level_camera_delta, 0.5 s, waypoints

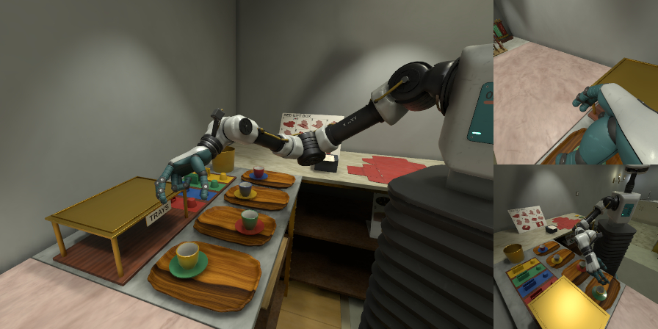R -141 241 475, 13 67 -73, -98 0 -18, 75, tips 15 2 124, 24 92 125, 6 92 125, -10 40 66, -21 39 60. Base. Camera 445, 1 32 95, 100 -2 0

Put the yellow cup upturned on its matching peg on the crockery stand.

R501661497501500500501t500500500i500501500m500500500r500500500l500500500 B500500500
